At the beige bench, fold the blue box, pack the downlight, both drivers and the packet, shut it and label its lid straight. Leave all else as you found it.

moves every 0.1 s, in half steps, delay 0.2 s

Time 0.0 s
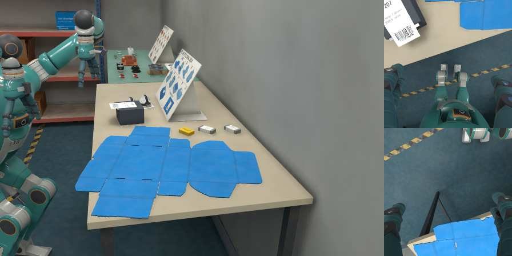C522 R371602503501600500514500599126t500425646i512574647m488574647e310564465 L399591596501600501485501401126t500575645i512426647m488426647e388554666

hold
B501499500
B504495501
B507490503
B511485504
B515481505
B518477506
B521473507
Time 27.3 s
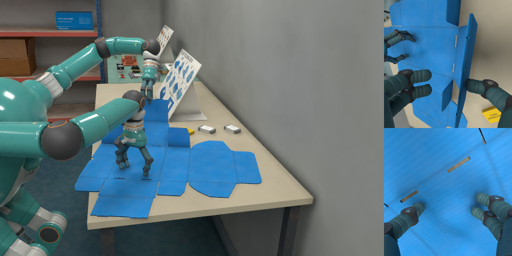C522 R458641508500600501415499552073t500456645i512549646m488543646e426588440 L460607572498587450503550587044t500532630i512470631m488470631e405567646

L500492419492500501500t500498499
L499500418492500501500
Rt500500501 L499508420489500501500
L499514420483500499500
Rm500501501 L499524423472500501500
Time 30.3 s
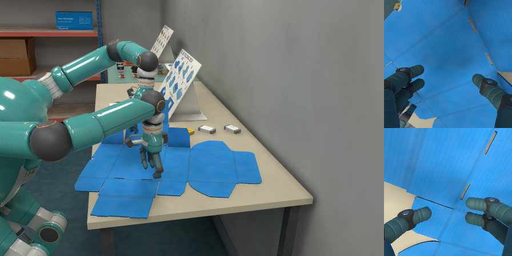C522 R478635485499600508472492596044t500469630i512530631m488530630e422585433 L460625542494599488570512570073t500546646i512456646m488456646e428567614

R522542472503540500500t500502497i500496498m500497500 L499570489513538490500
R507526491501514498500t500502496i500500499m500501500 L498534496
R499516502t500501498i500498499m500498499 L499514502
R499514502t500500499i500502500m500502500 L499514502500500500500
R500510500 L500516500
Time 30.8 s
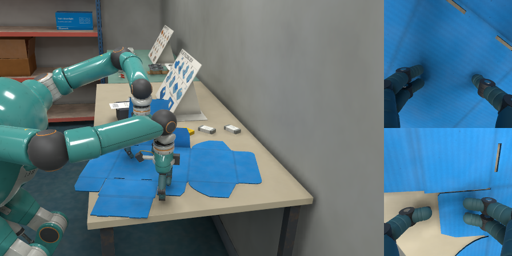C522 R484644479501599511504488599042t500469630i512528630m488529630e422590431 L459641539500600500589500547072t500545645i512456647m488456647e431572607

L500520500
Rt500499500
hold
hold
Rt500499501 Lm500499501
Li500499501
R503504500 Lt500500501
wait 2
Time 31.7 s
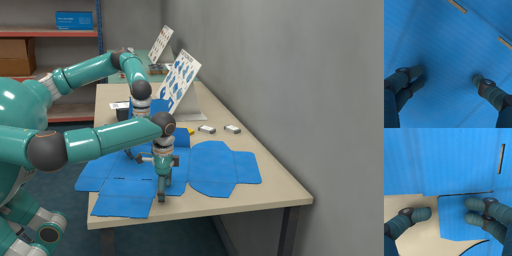C522 R484645479501599511503489599043t500469629i512529630m488530630e422590431 L459641539500600500589500546072t500545645i512456646m488456646e432572607

R505506507 Li500499501
R508506516
R507504521
R507504521
Rt500500501 Lm500498500
hold
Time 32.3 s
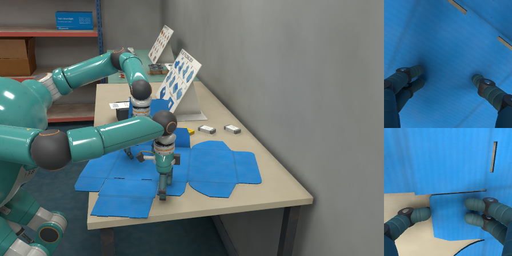C522 R484645482501599511503489599045t500467629i512529630m488530630e423590433 L459641539500600500589500546072t500545646i512456646m488456647e432572607

R503506505t500503501
Li500498501
R503504505t500504500 L503522500
R505490507t500505500 L502526501
R505474509 L500532500m500498501
R504462514503500500500t500506499
R505460519504500501500t500507498
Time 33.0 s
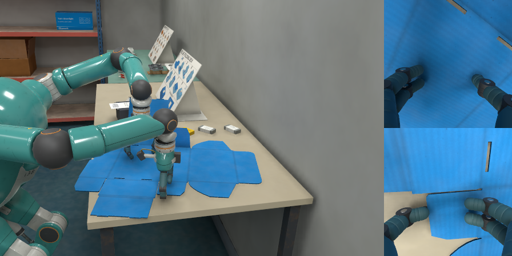C522 R485642483501599511503489599047t500466631i512529630m488530630e424589434 L459641539500600500589500546072t500545646i512456646m488456646e432572607

R506454535506500499500t500508498 Lm500497501
R505446552506498499500t500509497
R506454571506498499500t500511497
R505474581507498501500t500511497 Li500497501
R506504583t500509499
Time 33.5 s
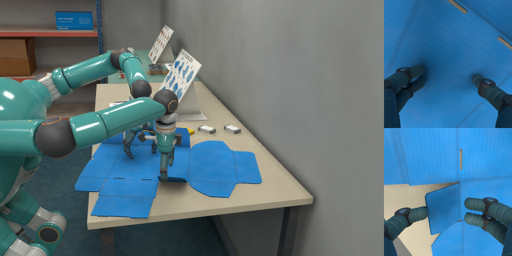C522 R485628491501599514504486599046t500467628i512529630m488530630e426584440 L459641539500600500589500546072t500546646i512456646m488457647e432572607

R506530576504500501500t500504502
R507548569t500498504
R506556561t500496504 Lm500496500
R505560552t500495503
R503560541t500495503
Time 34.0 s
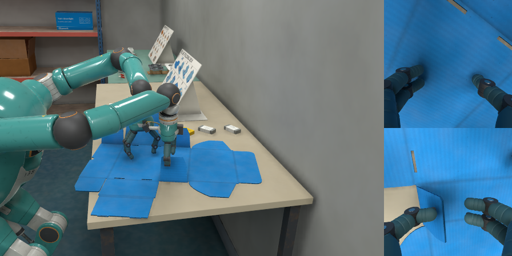C522 R486634511501599516503484599037t500476628i512529630m488530630e431587452 L459641539500600499589500546072t500545646i512456646m488456647e432572608

R504540521t500495502
R499508504t500496501 L500532500i500497502m500496501
R479470491t500496501
R456440478502500501500
R437444458504500501500 Lt500501500
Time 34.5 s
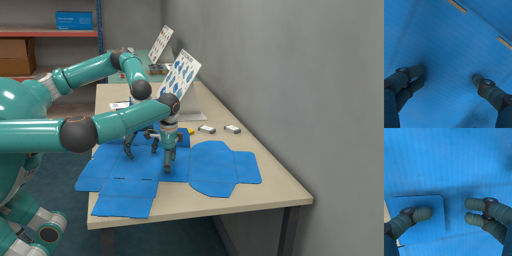C522 R484639516501599516504484599043t500469630i512529630m488530630e431589453 L460641539500600500589500546072t500545645i512455647m488456647e432572607

R426472439504500501500e457474405
R423490429504500501500t500501499e450484402
R424498428505500504500 Li500497501
R425506423505498507500
R427510422505498507500
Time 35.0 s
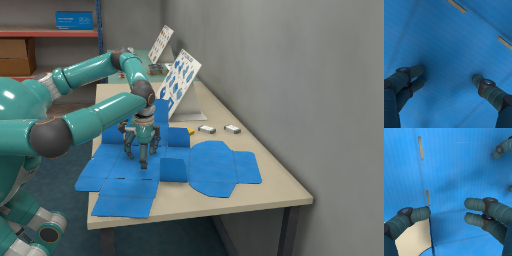C522 R464631500501598520504480598044t500468630i512529630m488530630e419584429 L460641539500600499589501546072t500545645i512456647m488456647e432572607

R428514423505498509500
R426516426509496512500
R416520445519494515500 Lt500501501m500496500
R408522466531494519500
R403524485540492521500
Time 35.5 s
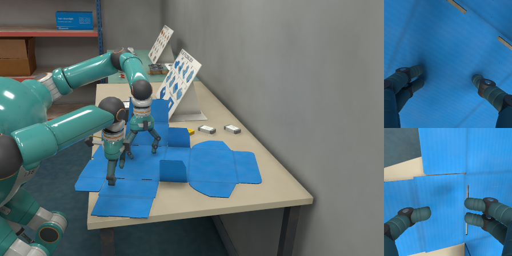C522 R442635482493596529502471596044t500468630i512529630m488530630e399585408 L460641539500600499589501546072t500545645i512456647m488456647e432572608

R408530497542492521500
R443548504529494512500
R484562508
R503546528 Lt500501501
R505512545499500502500e539508515
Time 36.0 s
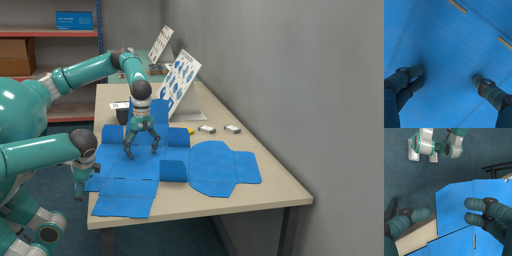C522 R423646482480583552502447585044t500469630i512529630m488530630e383588399 L459641539500600500589500546072t500545645i512456646m488456647e432572607

R506472538492500501500e536490518
R506442525484500500500 Lm500497500
R505434527479500501500
R506438538479502501500 Lt500502500
R506452553479500501500t500502499
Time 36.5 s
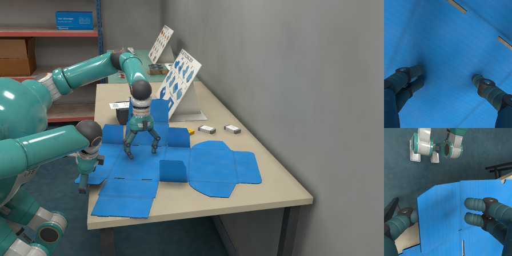C522 R423637490479588543503456590045t500468630i512529630m488530630e393586404 L459641539500600500589500546072t500545646i512456646m488455646e432572607

R508468565476500501500
R506488571474500500500
R506506571476500501500
R507526566482500501500
R505542558487500500500e549502567 Lm500498501
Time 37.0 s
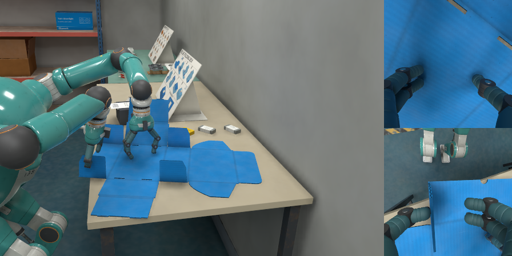C522 R424630507478595523503477597044t500468629i512529630m488530630e414582423 L459641539500600500589500546073t500545645i512456646m488455646e432572607

R504554549t500502500e533502549
R504558537e522500537
R502538520e509496517
R502514507 Lt500501501
R503504500
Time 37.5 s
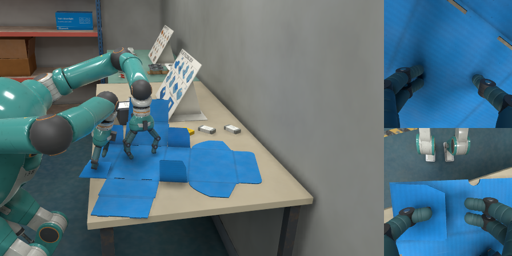C522 R424642519478596517503483599042t500470629i512529630m488530630e423581436 L459641539500600500589500546073t500546645i512456646m488455647e432572607

Rt500500501 Li500496501
Rt500499501
hold
R501498498504500501500
R487472494519500502500t500498502
R467448487533500503500 Li500495502
R446456481531498506500 Lm500499501
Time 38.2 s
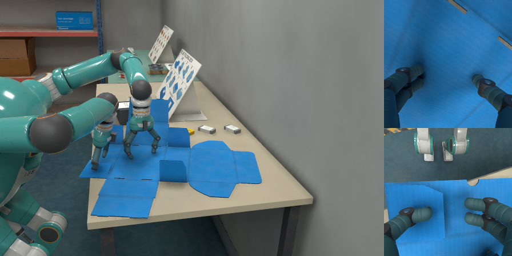C522 R423640519478595522503478597043t500470629i512529630m488530630e421581433 L459641539500600499589500546073t500545646i512456646m488455647e432572607

R432480477519498508500
R447500461511498506500
R475512445506498502500t500500499 Li500495501m500499500
R508506458
R531494483500500500500
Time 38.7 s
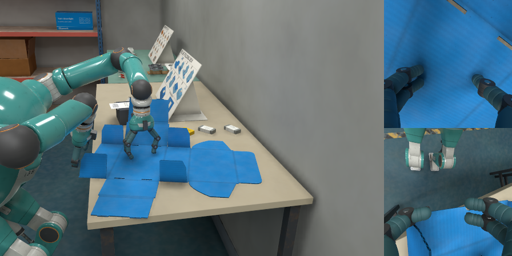C522 R409634510475589538503461592044t500469630i512529630m488530630e407583415 L459641539500600499589500546072t500545646i512456647m488455647e432572607

R541480499500502497500
R538468500499502494500
R548458500499504492500
R560456501499504489500 Lm500499500
R570460502500504487500 Li500494501
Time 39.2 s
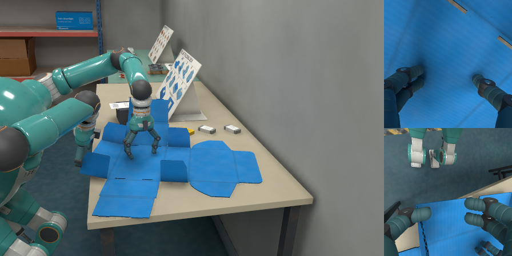C522 R419626508480590539504461592044t500469630i512529630m488530630e406581415 L460641539500600499588500547073t500546646i512456647m488456647e432572607

R576468501500504487500e510484516
R580480499500504487500t500500501
R581492500500504487500
R581506500499504489500
R577508499501502488500t500496502i500504503m500504503 Lt500499500
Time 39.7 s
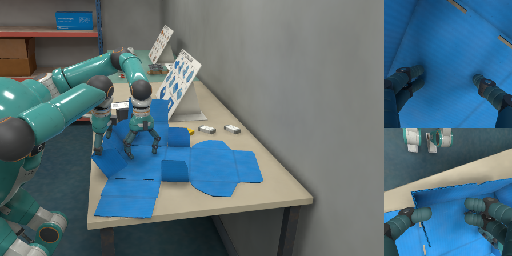C522 R436619508491592539504461592042t500470629i512529630m488530630e409578419 L460641539500600499588500547073t500546646i512456646m488456647e432572607

R561482494510496485500t500490510i500513514m500512514 Li500493501
R551454490519490476500t500481517i500513516m500513516
R569462483529484467500t500483514i500509511m500509511 Li500494501
R596488479538482458500t500490507i500503504m500503504
R613502477541480454500t500500502
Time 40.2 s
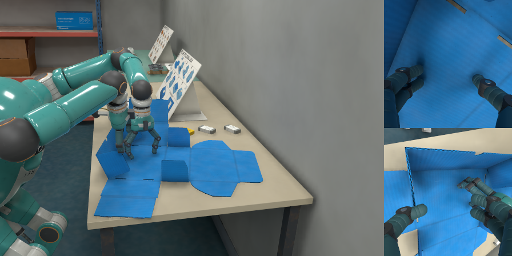C522 R456612505508584553487448584075t500452645i512544646m488544646e409580418 L460641539500600499588500547073t500546645i512456646m488455646e432572607

R615504476540480452500t500504499e490550477
R613504477538482451500t500503499e501554488 Lm500500501
R613506477538482451500e518568504
R614508478540480452500e534582522 Lt500499501
R608506483537482456500
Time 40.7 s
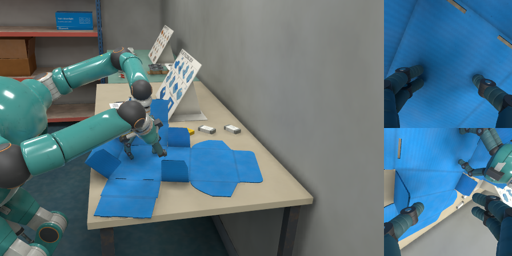C522 R487612499526551582447436556073t500454646i512544646m488544646e408595413 L460641539500600499588500547073t500546645i512456646m488455647e432573607

R567528492523490470500
R523554503 Lm500501500
R504558508
R500560510500500500500
R500560510
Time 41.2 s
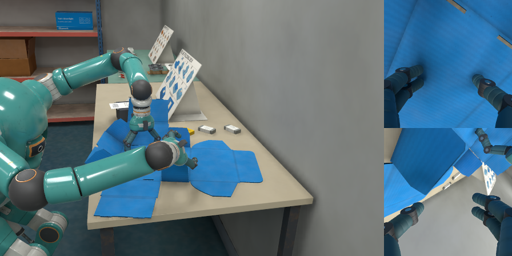C522 R499619498528533590433440543073t500454646i512544646m488544646e414611419 L460641539500600499588500547073t500546646i512456646m488455646e432572607

R498554509500500500500 Lt500498500
R483530505500498500500 Lm500501500
R470500502501496498500 Li500494502
R467478500502494497500 Lm500502501
R466470501504490495500
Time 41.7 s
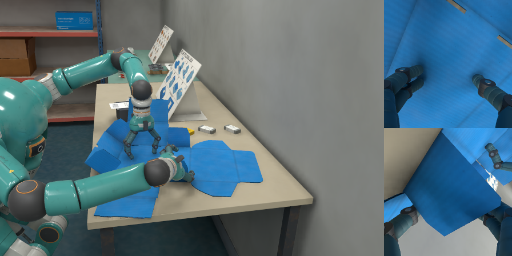C522 R495628500527532591431440541075t500452646i512544646m488544646e411616417 L460641539500600499589500546073t500545645i512455646m488455646e432572607

R459466501505486491500t500504499
R453466499504482485500t500506499 Lt500500501
R448470498503480480500t500507500 Lt500500501i500497501m500501500
R444476500503480477500t500509500 Lt500497500i500504500m500503500
R440482501505480481500 Lt500494500i500508500m500506500
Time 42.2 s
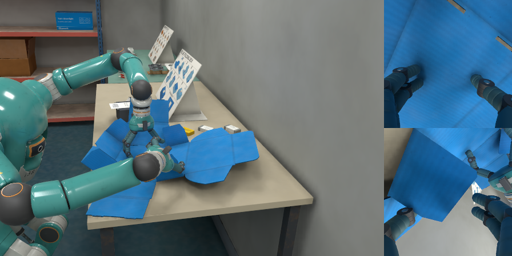C522 R483619499518526595418451529077t500450645i512544646m488544646e407615412 L459641539500600499589500545074t500543645i512450647m488454647e432572607

R439488500507482488500t500509500 Lt500491500i500511500m500509500
R439496500508484493500t500509500 Li500510500m500508500
R439504500508486493500t500508500 Lt500492500i500509500m500507500
R438514502508486493500t500506501 Lt500493500m500506500
R443518501508488493500t500503501 Lt500494500i500507500
